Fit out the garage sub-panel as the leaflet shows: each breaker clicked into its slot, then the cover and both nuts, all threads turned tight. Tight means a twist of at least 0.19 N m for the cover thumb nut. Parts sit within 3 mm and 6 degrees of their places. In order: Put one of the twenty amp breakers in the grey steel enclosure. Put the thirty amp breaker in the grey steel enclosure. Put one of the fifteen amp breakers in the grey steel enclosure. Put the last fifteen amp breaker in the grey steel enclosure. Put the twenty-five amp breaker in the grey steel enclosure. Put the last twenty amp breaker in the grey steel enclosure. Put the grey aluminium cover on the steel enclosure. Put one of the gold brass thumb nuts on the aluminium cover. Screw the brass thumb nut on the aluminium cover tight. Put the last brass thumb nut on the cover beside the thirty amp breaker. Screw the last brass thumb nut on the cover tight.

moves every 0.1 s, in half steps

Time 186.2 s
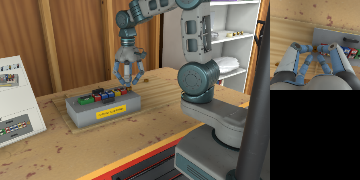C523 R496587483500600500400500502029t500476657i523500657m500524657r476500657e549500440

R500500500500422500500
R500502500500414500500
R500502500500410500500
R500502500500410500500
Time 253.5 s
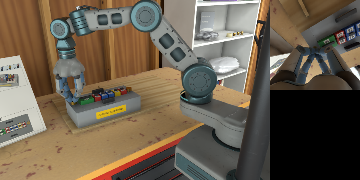C523 R442590449500600500574500433006t500488657i512500657m500513658r488500657e513516439

R500514500500582500500t500502500i498500500e502502501
R500516500498608499500
R501516498498618499500
R501516498498620499500t500501500r501500500
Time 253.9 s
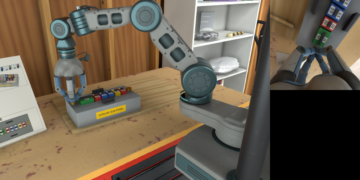C523 R442590450499600501510501401005t500489658i511500657m500513658r488500657e513516438

R501516498498620499500t500500499
R504516498498620499500
R504516498498620499500i500500501
R501514498498620499500t500500501i502500501
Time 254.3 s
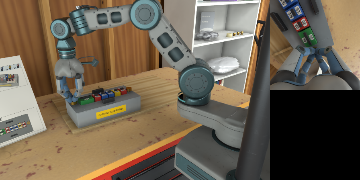C523 R442590450499600500430500428005t500488657i510500657m500513658r487500658e512514437

R501514498499620497500t500500501r502500499
R502514497499620497500i503500501
R503516495498620499500i502500501
R503516495500620500500t500499501r501500500
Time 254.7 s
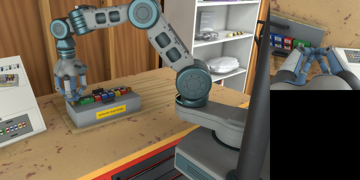C523 R442590450500600500400500507005t500489657i511500657m500513658r487500658e512513435

R501514494500620500500t500498501i501500500
R500516493498620499500t500499501
R500516496498620499500
R500514496498620499500t500498502
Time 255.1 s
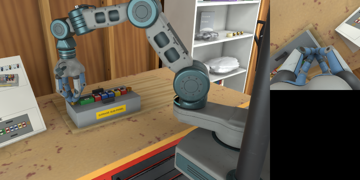C523 R442590450500600500441500581004t500490657i511500657m500513658r487500658e511512433

R500514496500620500500t500496502i500500501
R500514496500620500500t500494503
R500516496501620498500t500493503m500496498
R500516496499620497500t500492503m500494497
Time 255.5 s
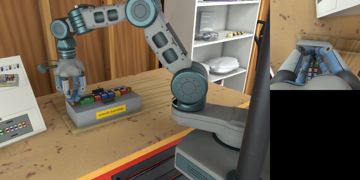C523 R442590450499600500524500597005t500489657i512500657m500514658r487500658e510511430

R500516496498620499500t500492503m500492496
R502516497498620499500t500498500m500490495
R503514495499620497500t500504498i501500501m500487494r503500498
R501514494499616497500
